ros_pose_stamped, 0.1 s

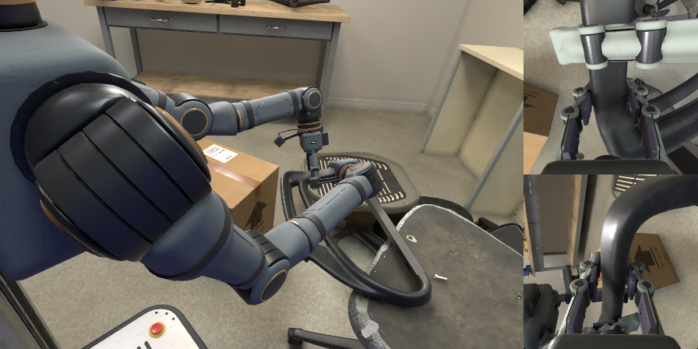R 684 -30 673, 56 67 -49, -15 -49 -86, 24. L 625 -10 652, -7 -35 -93, -63 -71 31, 37. Camera 13 -425 1166, 57 59 -57, 74 -67 5
right_pose: {position: {x: 0.6839, y: -0.0301, z: 0.6730}, orientation: {x: -0.835, y: 0.211, z: -0.220, w: 0.457}}
right_gripper: {position: 0.0244}
left_pose: {position: {x: 0.6246, y: -0.0102, z: 0.6525}, orientation: {x: 0.924, y: -0.337, z: 0.029, w: 0.181}}
left_gripper: {position: 0.0370}

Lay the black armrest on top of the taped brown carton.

right_pose: {position: {x: 0.6839, y: -0.0300, z: 0.6727}, orientation: {x: -0.835, y: 0.211, z: -0.219, w: 0.457}}
right_gripper: {position: 0.0584}
left_pose: {position: {x: 0.6247, y: -0.0098, z: 0.6531}, orientation: {x: 0.923, y: -0.338, z: 0.031, w: 0.180}}
left_gripper: {position: 0.0272}
